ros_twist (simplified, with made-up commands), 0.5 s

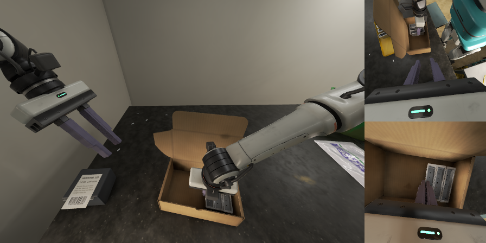R 366 -92 41, 20 -4 -98, -18 -98 0, 3. L 380 193 281, -9 -49 -87, -98 18 0, 34. Base. Head 0 37. Camera 157 0 529, 80 0 -60, 0 -100 0

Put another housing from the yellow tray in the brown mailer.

right_twist: {linear: {x: -0.001, y: -0.001, z: 0.005}, angular: {x: 0.00, y: 0.00, z: 0.00}}
right_gripper: {position: 0.015}
left_twist: {linear: {x: 0.000, y: 0.000, z: 0.000}, angular: {x: 0.00, y: 0.00, z: 0.00}}
left_gripper: {position: 0.034}
cmd_vel: {linear: {x: 0.000, y: 0.000}, angular: {z: 0.000}}
head: {pan: 0.00, tilt: 0.00}
